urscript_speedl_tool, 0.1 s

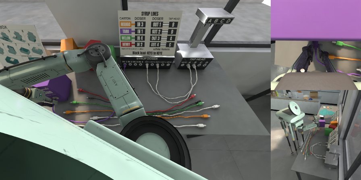R -488 483 227, -4 98 21, 98 -1 22, 15. Base. Head 24 57. Camera 548, 0 84 55, 100 0 0

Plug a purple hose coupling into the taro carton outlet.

speedl(in_tool([0.019, 0.002, 0.015, 0.00, 0.00, 0.00]), a=5)
rq_move(236)
set_base([0.000, 0.000, 0.00])
set_head([0.00, 0.00])
